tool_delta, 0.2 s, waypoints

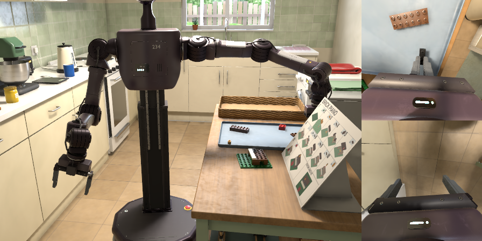R -424 638 1100, -27 96 0, 96 27 -1, 110. L 620 561 1448, 0 100 0, 100 0 -10, 8. Base. Camera 623, -1 33 95, 100 2 0

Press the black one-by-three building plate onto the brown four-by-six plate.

R500500500500500500500 L497468496500500500492 B500500500
